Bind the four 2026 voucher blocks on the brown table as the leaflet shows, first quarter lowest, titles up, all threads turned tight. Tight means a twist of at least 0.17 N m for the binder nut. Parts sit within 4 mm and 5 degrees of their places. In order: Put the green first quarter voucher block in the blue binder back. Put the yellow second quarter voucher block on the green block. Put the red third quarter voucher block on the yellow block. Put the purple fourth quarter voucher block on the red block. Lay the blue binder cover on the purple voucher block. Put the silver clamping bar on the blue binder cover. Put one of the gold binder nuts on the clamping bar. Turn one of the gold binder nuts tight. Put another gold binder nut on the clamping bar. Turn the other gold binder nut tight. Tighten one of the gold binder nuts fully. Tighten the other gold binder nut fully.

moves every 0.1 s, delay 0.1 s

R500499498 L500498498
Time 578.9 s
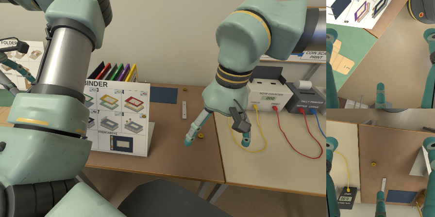C543 R531575313500600500414500550142t500418647i571541647m429541647e590508274 L389562334500600500586500450142t500582647i571459647m429459647e459508340 E531543

R500497498 L500497498
R500492498e499495501 L500492498e501496501
R500485499e499488501 L501485499e501489501
R500477499e499480501 L501477499e501481501
R501471498e499474500 L501470498e502475500
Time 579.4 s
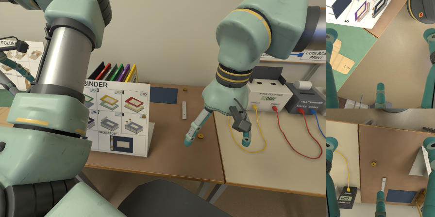C543 R531574313500600500414500550142t500418647i571541647m429541647e589508274 L389561333500600500586500450142t500582647i571459647m429459647e458507339 E531543

R501467498e499472500 L500467498e501472499
R501468498e499472500 L500468498e501473500
R500470499e499473501 L500470498e501474501
R500472499e499474502 L500471499e501475502
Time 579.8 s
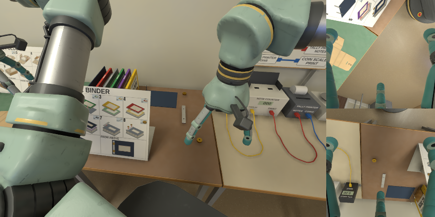C543 R531573313500600500414500550142t500418647i571541647m429541647e589507273 L389560333500600500586500450142t500582647i571459647m429459647e459506339 E531543

R500472499e499474502 L500471499e501474502
R500472498e500473502 L500471499e501474502
R501470498e500472501 L501470498e501473501
R501471498e500472501 L501470498e501474501
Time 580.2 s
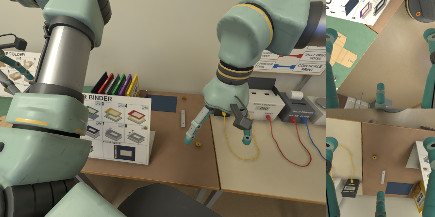C543 R531573313500600500414500550142t500418647i571541647m429541647e589507273 L389560334500600500586500450142t500582647i571459647m429459647e458506339 E531543

R501470498e500473501 L501470498e502474501
R500471498e499473501 L501471498e501475501
R500472498e500475502 L500472498e501476502
R500473498e500474502 L500473498e501475502
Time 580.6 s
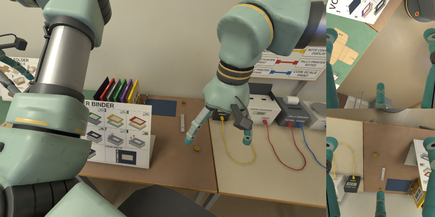C543 R531573313500600500414500550142t500418647i571541647m429541647e589507273 L390560334500600500586500450142t500582647i571459647m429459647e459506339 E531543

R500475498e500475503 L500475498e501476503
R500480498e500479503 L500479498e501480504
R501487498
hold
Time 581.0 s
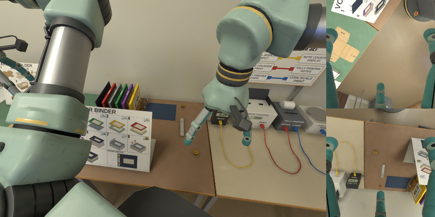C543 R531574313500600500414500550142t500418647i571541647m429541647e589508274 L389561333500600500586500450142t500582647i571459647m429459647e459507339 E531543

hold
L501497499
R500498498
R500498498
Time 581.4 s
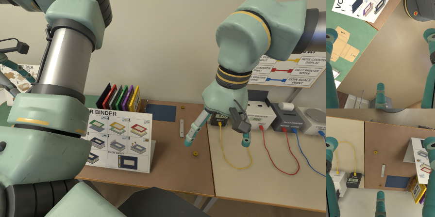C543 R531575313500600500414500550142t500418647i571541647m429541647e590508274 L389562333500600500586500450142t500582647i571459647m429459647e458508340 E531543

hold
B500500501
B500502508
B500504519
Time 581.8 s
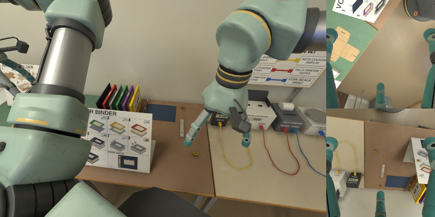C543 R531575313500600500414500550142t500418647i571541647m429541647e590508274 L389562333500600500586500450142t500582647i571459647m429459647e459508340 E531543

B500507531
B500510543
B499512554
B499514563
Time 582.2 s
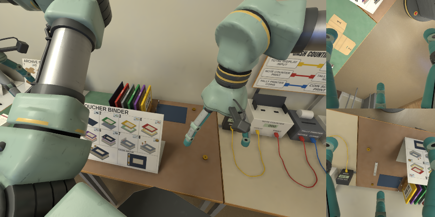C543 R531575313500600500414500550142t500418647i571541647m429541647e590508272 L389561334500600500586500450142t500582647i571459647m429459647e460508340 E531543

B499516570
L500498497 B499517576
B499518581
B499518583
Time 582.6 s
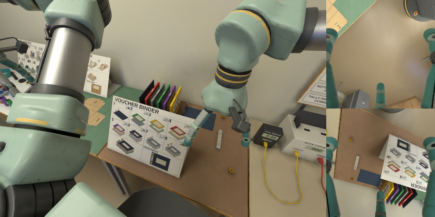C543 R531575313500600500414500550142t500418647i571541647m429541647e591508270 L389562333500600500586500450142t500582647i571459647m429459647e462508340 E531543

B499518582
B498518580
B499518577
B499516571
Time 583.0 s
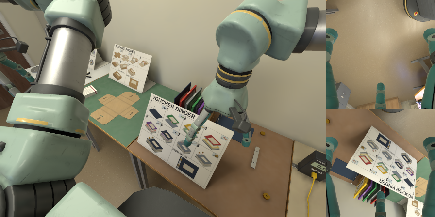C543 R531575312500600499414500550142t500418647i571541647m429541647e592508270 L389562333500600500586500450142t500582647i571459647m429459647e462507339 E531543

B499514563
B499512554
B500510544
B500507533
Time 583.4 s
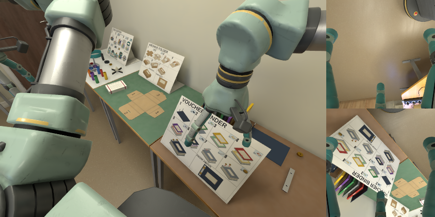C543 R532575312500600500414500550142t500418647i571541647m429541647e592508271 L390562333500600500586500450142t500582647i571459647m429459647e462507339 E531543

B500504520
B500502509
B502501508
B505501517
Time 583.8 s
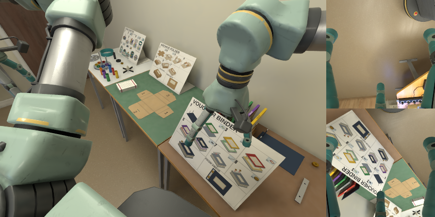C543 R532575312500600500414500550142t500418647i571541647m429541647e591508273 L390562333500600500586500450142t500582647i571459647m429459647e460507339 E531543

B509501530
B513502542
B517503553
B519504563
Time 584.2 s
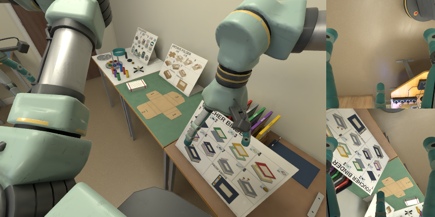C543 R531575313500600500414500550142t500418647i571541647m429541647e590508272 L389561334500600500586500450142t500582647i571459647m429459647e460508340 E531543

B521504570
B523504576
B524504580
B525505582
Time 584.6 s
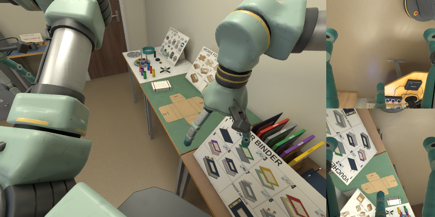C543 R531575313500600500414500550142t500418647i571541647m429541647e590508270 L389562333500600500586500450142t500582647i571459647m429459647e461508339 E531543

B525505582
B524505580
B522505576
B521505570
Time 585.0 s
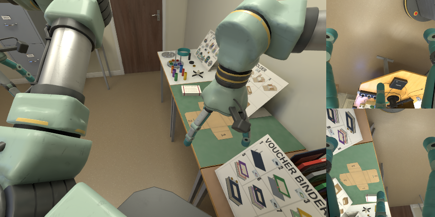C543 R531575313500600499414500550142t500418647i571541647m429541647e590508270 L389562333500600500586500450142t500582647i571459647m429459647e461508339 E531543

B519504562
B516503553
B513502542
B509501530
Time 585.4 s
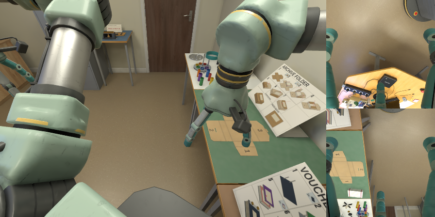C543 R531575312500600499414500550142t500418647i571541647m429541647e590508271 L389562333500600500586500450142t500582647i571459647m429459647e460507339 E531543

B505500518
hold
hold
hold
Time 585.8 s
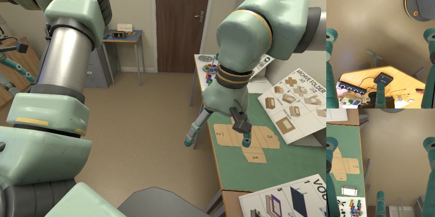C543 R531575312500600500414500550142t500418647i571541647m429541647e590508273 L389561333500600500586500450142t500582647i571459647m429459647e458507339 E531543

hold
hold
hold
E489500
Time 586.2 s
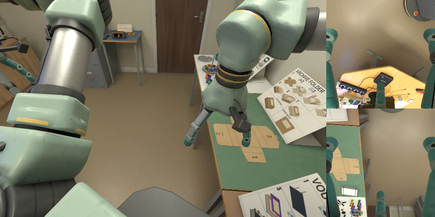C543 R531575313500600500414500550142t500418647i571541647m429541647e590508274 L389562334500600500586500450142t500582647i571459647m429459647e459508340 E531543

E466499
E434498
E401497
E372496
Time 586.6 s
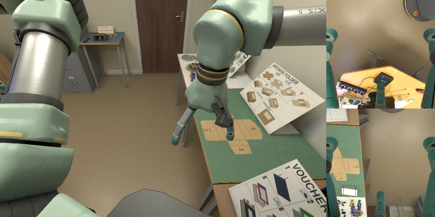C543 R518575317500600500407500536142t500418647i571541647m429541647e582508287 L375562315500600500593500463142t500582647i571459647m429459647e442508332 E522542

E351496
E340495
E339495
E349495
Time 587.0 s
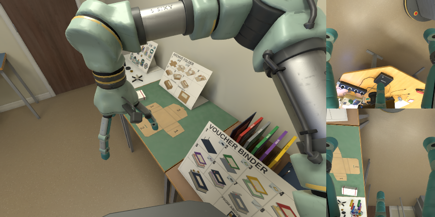C542 R465575312500600500403500477142t500418647i571541647m429541647e534509324 L348562229500600500597500523142t500582647i571459647m429459647e394508281 E487541

E368496
E397497
E432498
hold
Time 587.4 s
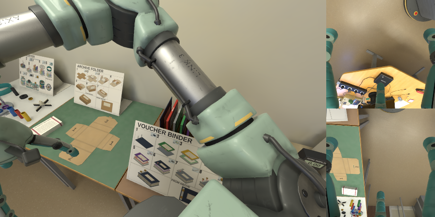C541 R427576283500600500428500430142t500418647i571541647m429541647e480509329 L369562152500600500572500570142t500582647i571459647m429459647e382508220 E456540

hold
hold
hold
hold
hold
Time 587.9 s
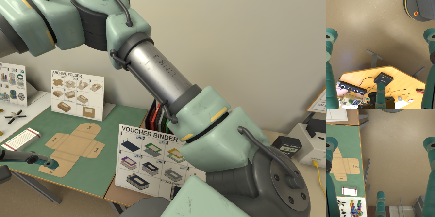C540 R423576277500600500435500424142t500418647i571541647m429541647e472509327 L376562141500600500565500576142t500582647i571459647m429459647e383509210 E451540

hold
Lt500502499i502499499m498499499
Lt500510495i509495495m491495495
Lt500519488i517490489m483490489
Lt500523483i521488484m479488484
Lt500519485i517490486m483490486
Lt500510491
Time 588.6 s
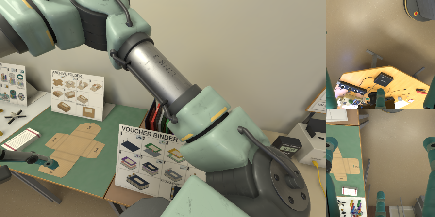C540 R423576277500600500435500424142t500418647i571541647m429541647e472509327 L376562141500600500565500576142t500599636i585451638m415451638e383509210 E451540

hold
Lt500500499
hold
Rt500498499i502501499m498501499
Rt500490495i509505495m491505495
Rt500481488i518510489m482510489
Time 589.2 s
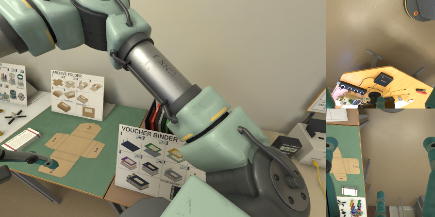C540 R423576277500600500435500424142t500418646i571541647m429541647e472509327 L376562141500600500565500576142t500609627i595445629m405445629e383509210 E451540

Rt500476483i521512484m479512484
Rt500481485i517510486m483510486
Rt500490491
hold
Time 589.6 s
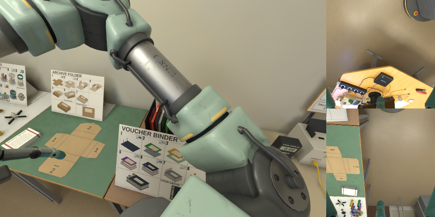C540 R423576277500600500435500424142t500394631i591552633m409552633e472509327 L376562141500600500565500576142t500609627i595445629m405445629e383509210 E451540

Rt500500499
hold
R507497508500501500500
R514493519500502500500
R524489536500504500500
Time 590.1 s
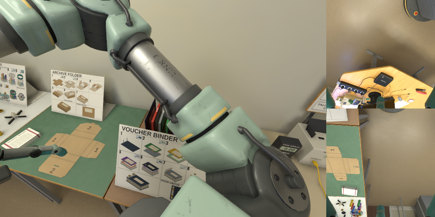C540 R423576277500600500435500424142t500391627i595555629m405555629e472509327 L376562141500600500565500576142t500609627i595445629m405445629e383509210 E451540

R533486550500505500500
R541487561500507500500
R548490566500507500500
R552495567500508500500
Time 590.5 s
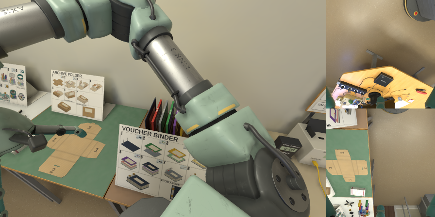C540 R432572291500600500431500428142t500391627i595555629m405555629e485508337 L377562141500600500565500576142t500609627i595445629m405445629e383509210 E451540

R554499566500509500500
R556503564500512500500
R557506563501514500500
R559510561501517499500
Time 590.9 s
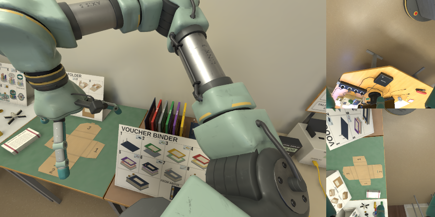C540 R448572313500600499424499435142t500391627i595555629m405555629e508510350 L376562141500600500565500576142t500609627i595445629m405445629e383509209 E451540

R560513560501519499500
R561517558500520499500e574524512
R562519556500520500500e574528507
R562523554500518500500e571530502
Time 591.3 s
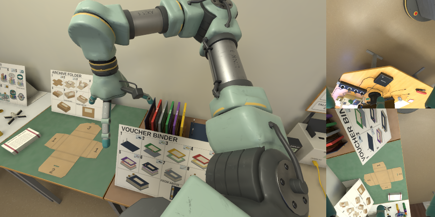C540 R467576333500600500412500452142t500391627i595555629m405555629e533517357 L376562141500600500565500576142t500609627i595445629m405445629e383509209 E451540

R563525552501516500500
R563529550501514499500
R563531548501513499500
R563534546501513499500
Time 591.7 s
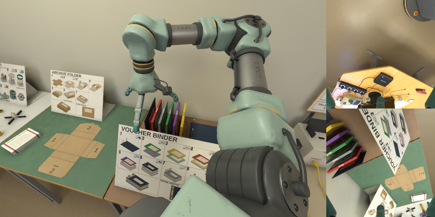C540 R486584351499600499405499470142t500391627i595555629m405555629e557528357 L376562141500600500565500576142t500609627i595445629m405445629e382509209 E451540

R563536544501513499500
R563538542501512499500
R563539540501512499500
R563541538501512499500
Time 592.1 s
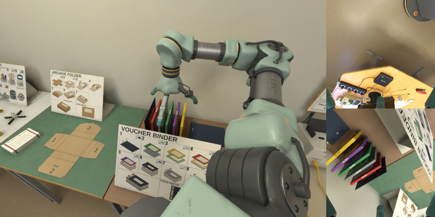C540 R507596366499600499401499484142t500391627i595555629m405555629e576543352 L376562141500600500565500576142t500609627i595445629m405445629e382509209 E451540

R563543537501512499500
R563545535500512499500
R563546534501511499500
R563548532501511499500
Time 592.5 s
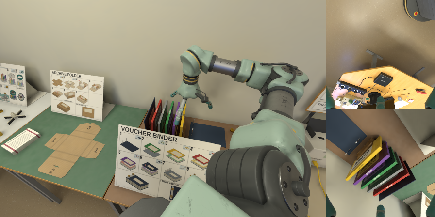C540 R527610378500600499400500497142t500391627i595555629m405555629e588556344 L376562141500600500565500576142t500609627i595445629m405445629e382509209 E451540

R562549530501511499500e517512483
R562551527501511500500e513506487
R561552525501511500500e508498493
R560553522501510500500e503495498
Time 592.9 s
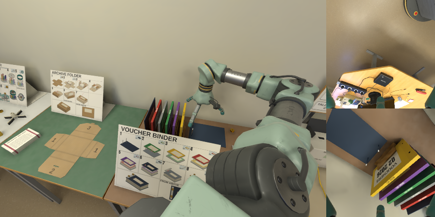C540 R547627389500600499400500509142t500391627i595555629m405555629e595562338 L376562141500600500565500576142t500609627i595445629m405445629e382509210 E451540

R557553520501510499500e496490506
R551548517501508499500e491489510
R543540514501507500500e488489513
R530527509502505500500
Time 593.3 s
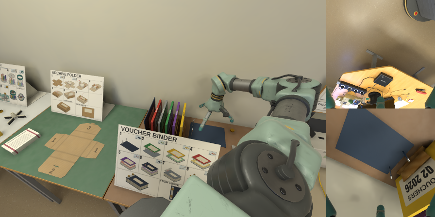C540 R565645396500600499402500520142t500391627i595555629m405555629e594559338 L376562141500600500565500576142t500609627i595445629m405445629e382509210 E451540

R516514505
hold
hold
R500498498500500500500
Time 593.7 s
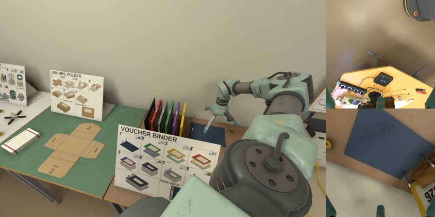C540 R573652399500600500403500525142t500391627i595555629m405555629e592558340 L376562141500600500565500576142t500609627i595445629m405445629e382509209 E451540

hold
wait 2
L501499498
L501499497499501499500
L502498495498503499500
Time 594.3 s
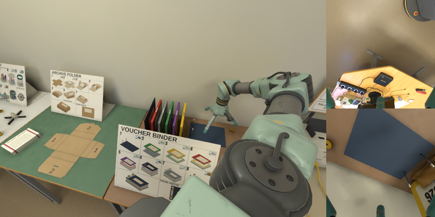C540 R573652399500600500403500525142t500391627i595555629m405555629e592558340 L376562141500600500565500576142t500609627i595445629m405445629e382509209 E451540

L504498494497505498500e496508503
L505497493496506497500e495511504
L506496491494508496500e493515504
L507494490493509495500e493516505
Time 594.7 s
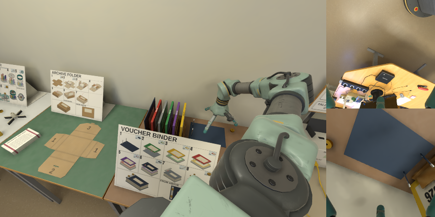C540 R573652399500600500403500525142t500391627i595555629m405555629e592558340 L377562140502600497569501573142t500609627i595445629m405445629e381510210 E451540

L509492488492511494500e492518505
L510491488491513492500e492520505
L511490487490515490500e491524506
L511488488489516489500e491526506
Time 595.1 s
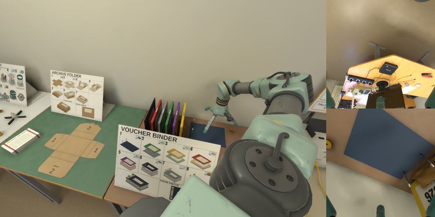C540 R573652399500600500403500525142t500391627i595555629m405555629e592558340 L380560136507599488577502564142t500609627i595445629m405445629e379516211 E451540

L511485488489517487500e490530506
R500498499 L512482489489519485500e490531505
L512481490488520483500e490535504
L511478491488521481500e491536505
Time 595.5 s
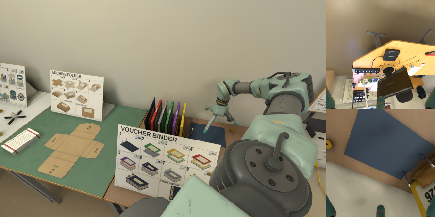C540 R573652399500600500403500525142t500391627i595555629m405555629e592558340 L384555133517595473588498548142t500609627i595445629m405445629e376524213 E451540

L511476494488521479500e492538505
L510474497488522476500e492542502
L509472500489522474500e493544502
L507471504489522471500e494547501
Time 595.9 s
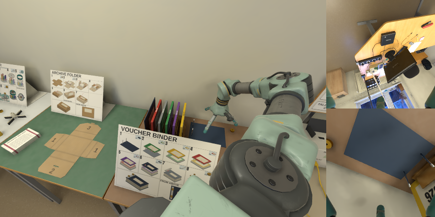C540 R573652399500600500403500525142t500391627i595555629m405555629e592558340 L388547130529585455595482527142t500609627i595445629m405445629e373536214 E451540

L505470508490522468500e496548501
L503469512490521466500e498549500
L501470517491520463500e499549496
L499470522492518461500e501553494
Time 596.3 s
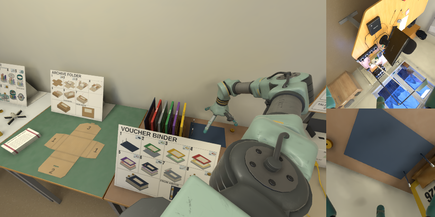C540 R573652399500600500403500525142t500391627i595555629m405555629e592558340 L390537132541566437588452507142t500609627i595445629m405445629e371551214 E451540

L497473527492516458500e503553492
L494475532493514457500e505553490
L492477537492512455500e508553489
L489479545491510455500e510553487
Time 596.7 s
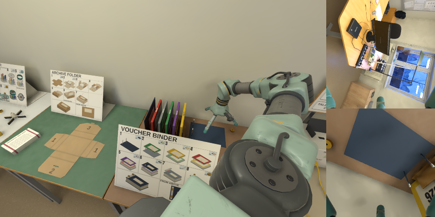C540 R573652399500600500403500525142t500391627i595555629m405555629e592558340 L389527141551538423558419499142t500609627i595445629m405445629e372568211 E451540

L487481554488509458500e512551486
L486484562484508466500e511543483
L486487565481509474500e510535483
L487492566480510481500e509528483
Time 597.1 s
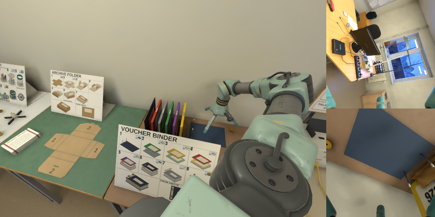C540 R573652399500600500403500525142t500391627i595555629m405555629e592558340 L385519158551502414514401506142t500609627i595445629m405445629e375584207 E451540

L487499565479511484500e508524484
L488507565478511485500e509523484
L489513564477510484500e509523482
L493517563474507483500e508520476
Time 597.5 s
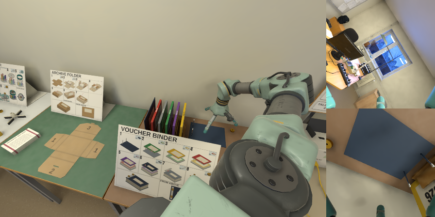C540 R573652398500600500403500525142t500391627i595555629m405555629e592558340 L380517180538472412496404529142t500609627i595445629m405445629e378593201 E451540

L498518561469501484500e506515466
L506517564463493488500e504509458
L515515573456488497500e501502463
L525514591452490508500e499497481
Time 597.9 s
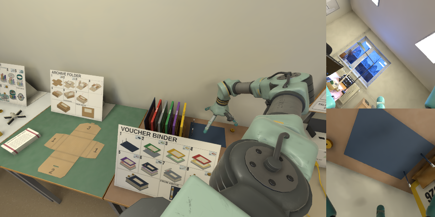C540 R573652398500600500403500525142t500391627i595555629m405555629e592558340 L379521201527438426481421559142t500609627i595445629m405445629e380599190 E451540

L534515610450496517500e496494506
L542516624450503521500e495491527
L548520629451507523500e495489540
L551525627452509522500e495486544
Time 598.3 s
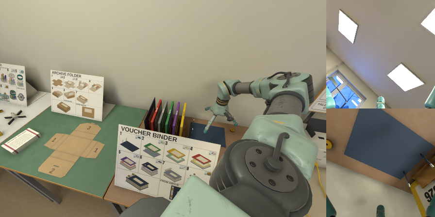C540 R573652399500600500403500525142t500391627i595555629m405555629e592558341 L388526236540414470483460590142t500609627i595445629m405445629e380598189 E451540

L552532620453509521500e496485545
L550538612453508520500e497483543
L548544603454506519500e498482541
L543548595456504518500e499480539
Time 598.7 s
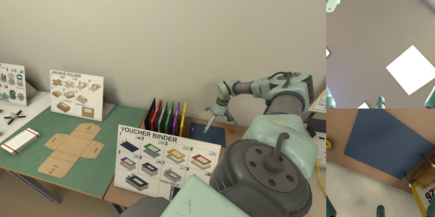C540 R573652398500600500403500525142t500391627i595555629m405555629e592558340 L405536277559420509497509600142t500609627i595445629m405445629e379594202 E451540

L538551586459501516500e500480536
L533552578462499515500e501480534
L527552569464497515500e502480532
L521550560467496514500
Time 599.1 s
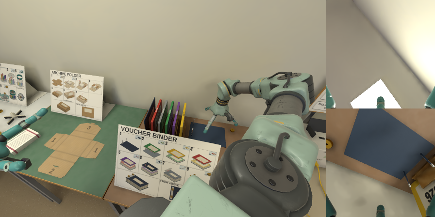C540 R573652398500600500403500525142t500391627i595555629m405555629e592558340 L418554308573444539495553585142t500609627i595445629m405445629e379588214 E451540

L515547551471494513500
L511543544475494512500
L507540537478493511500
L503535531481493509500
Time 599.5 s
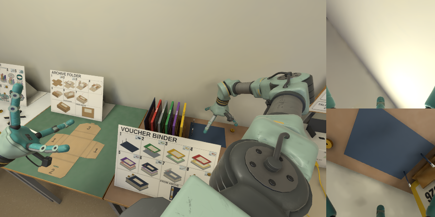C540 R573652398500600500403500525142t500391627i595555629m405555629e592558339 L424572327577471558482577562142t500609627i595445629m405445629e379583222 E451540

L500530526484493508500
L498525520487494507500e504491514
L498520516489495506500e504493512
L498515511492496505500
